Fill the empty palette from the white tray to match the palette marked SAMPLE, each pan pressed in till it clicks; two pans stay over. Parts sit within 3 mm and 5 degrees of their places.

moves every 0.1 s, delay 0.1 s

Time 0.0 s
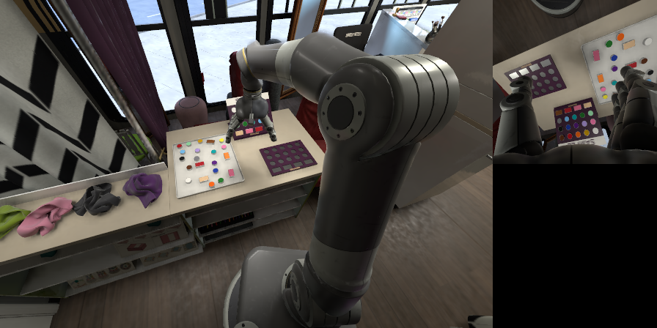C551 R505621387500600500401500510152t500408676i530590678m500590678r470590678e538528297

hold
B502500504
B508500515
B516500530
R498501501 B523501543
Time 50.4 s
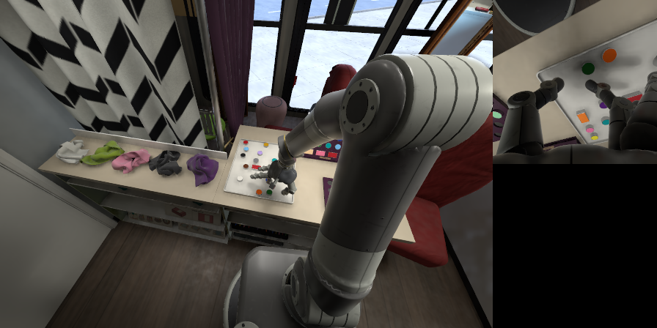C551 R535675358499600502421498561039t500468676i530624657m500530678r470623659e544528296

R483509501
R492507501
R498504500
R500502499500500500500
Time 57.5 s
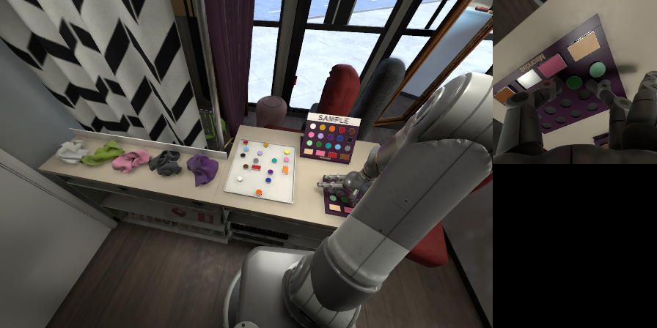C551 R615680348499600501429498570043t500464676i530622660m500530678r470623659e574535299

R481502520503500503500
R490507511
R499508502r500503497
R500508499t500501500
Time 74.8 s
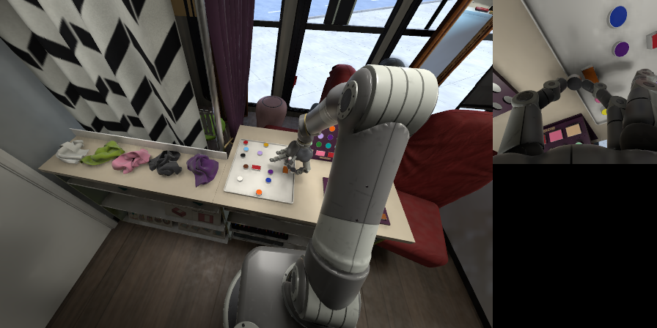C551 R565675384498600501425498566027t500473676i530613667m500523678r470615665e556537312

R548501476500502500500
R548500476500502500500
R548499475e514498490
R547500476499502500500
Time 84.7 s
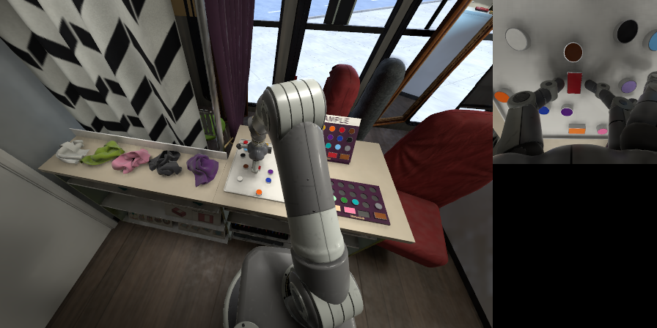C551 R514684397500600502520498598031t500471676i530624657m500526679r470619662e522548324

Rt500502500i500500499m500497499r500506495
Rt500501500i500500499m500497499
Rt500503499i500497502m500495499r500502498
R500498500i500497503r500498502
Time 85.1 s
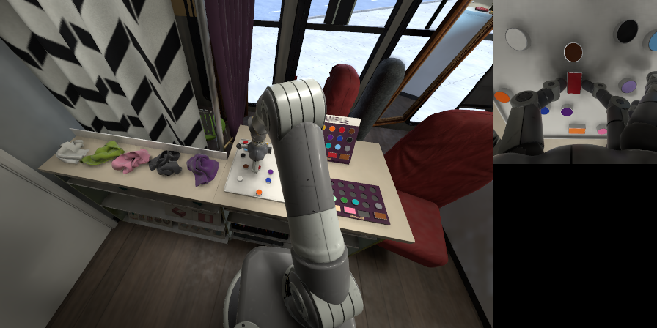C551 R514684397500600502520498598026t500473676i530623657m500522678r470623658e522548324

R500491500r500496503
R502483499i500496504r500496504
R513480493i500493505r500496503
R526482486i500493505r500496503
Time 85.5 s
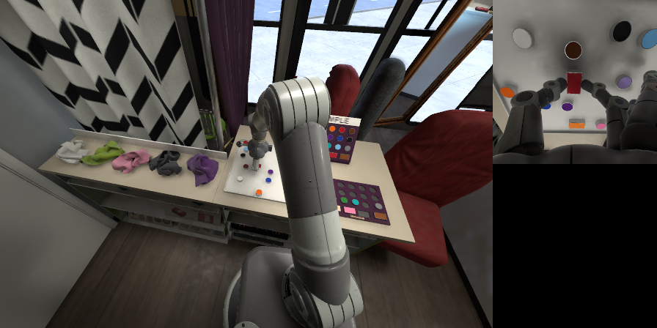C551 R515679397500600502520498598025t500473675i530619661m500521678r470619662e522546322

R537488480
R543495476r500496502
R545499475499501500500
R545499476
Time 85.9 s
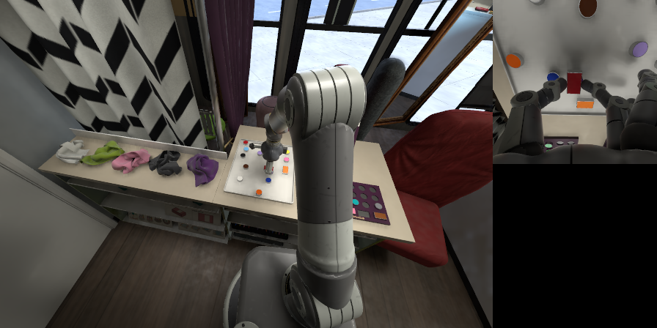C551 R532675388500600502520498598025t500473675i530614665m500521678r470614665e530539315

R545500476
R545500475e515492488
R545500475
R545500475
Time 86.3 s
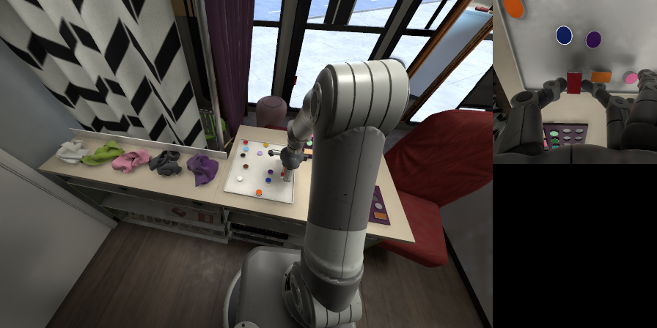C551 R552675377500600502520498598025t500473675i530614665m500521678r470613666e538534309

R546500475
R545500476
R545500475
R545500475
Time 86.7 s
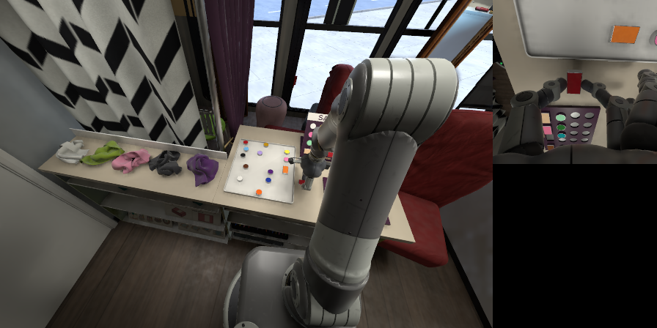C551 R574675364500600502520498598025t500473675i530614665m500521678r470613666e548531303

R545499476
R545500475
R545500475
R545500476
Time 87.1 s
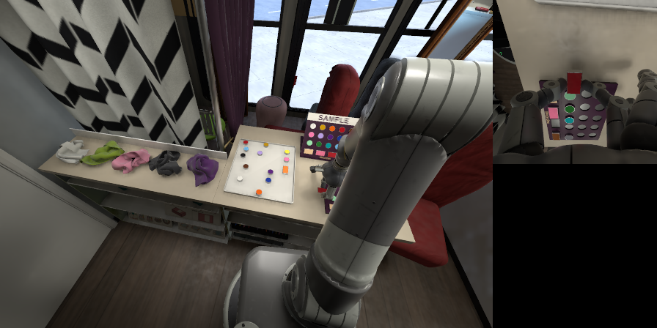C551 R592675355500600502520498598025t500473675i530614665m500521678r470613666e554531301

R545500476
R545500475
R546500475
R545500476
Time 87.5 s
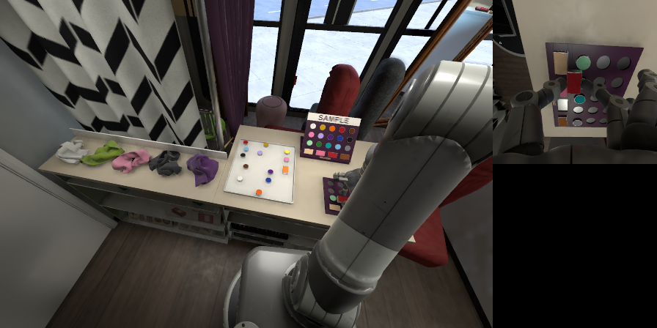C551 R614675342500600502520498598025t500473675i530614665m500521678r470613666e565532298

R540500478
R534502480
R526504486
R518506490
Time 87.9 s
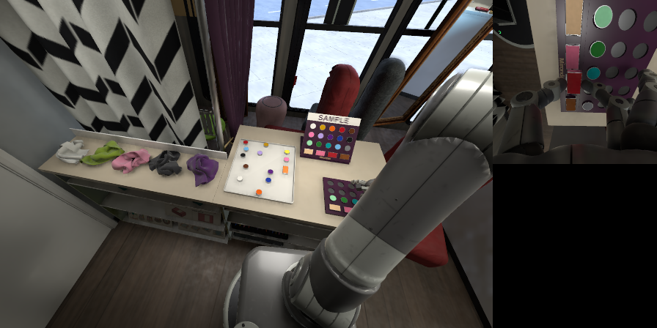C551 R629675334500600502520498598025t500473675i530614665m500521678r470613666e572533297

R510506495
R503505499
R499504500
R499503500
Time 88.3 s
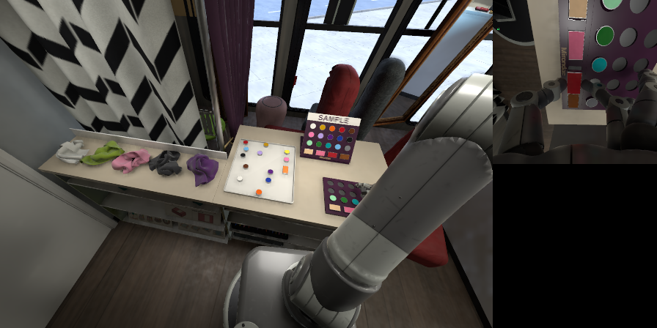C551 R632678333500600502521498598025t500473675i530614665m500521678r470613666e575535298

hold
hold
hold
R500505500
R501509501500499500500
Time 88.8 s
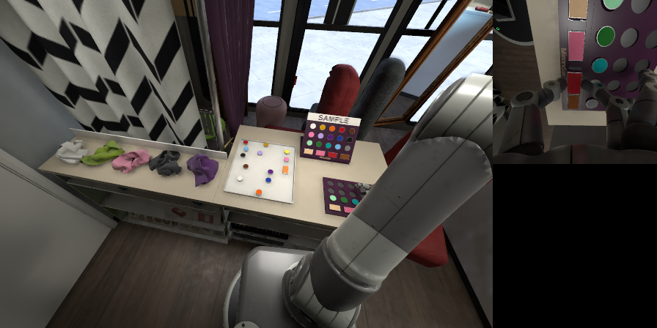C551 R632679333500600502521498598025t500473675i530614665m500521678r470613666e576536299

R501510501
R501507500
hold
hold
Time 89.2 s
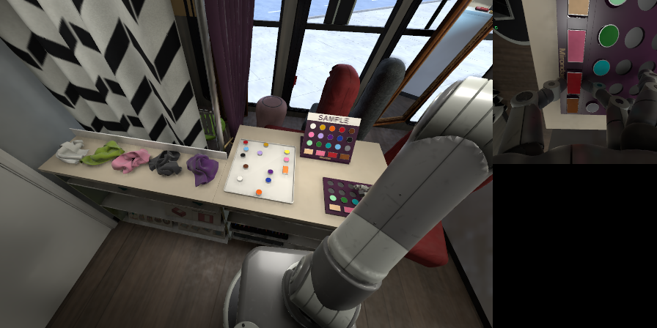C551 R633682333500600501520499598025t500473675i530614665m500521678r470613666e578537300

hold
Rm500497499
Rt500501500m500499500
Rt500499500m500501500
Rt500498500m500502500
Rt500496500m500503500
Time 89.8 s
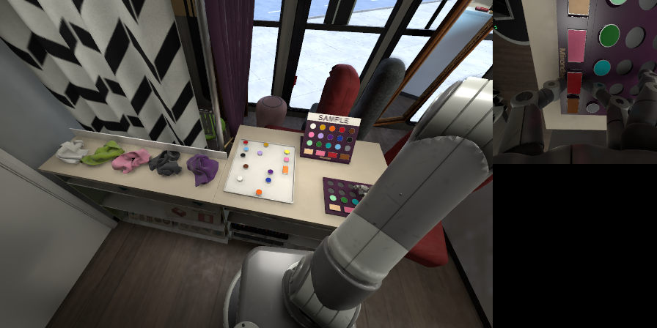C551 R633682333500600501520499598026t500473675i530614665m500523678r470613666e578537300

Rt500495500m500504500
Rt500495500i500505496m500506500r500506496
Rt500498500i500508494m500505500r500508495
Ri500509493r500508494
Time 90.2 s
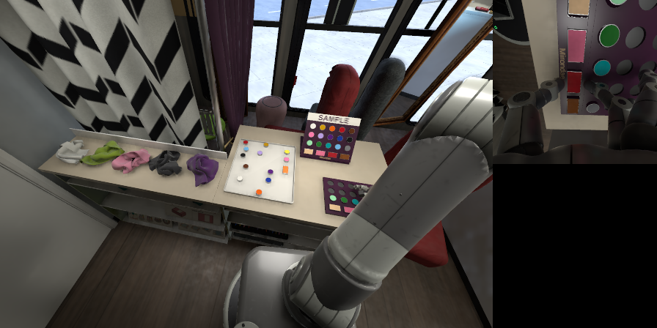C551 R633682333500600501520498598036t500468676i530616664m500527678r470616664e578537300

Rr500506495
R500499500i500504497
R500493500
R500487503
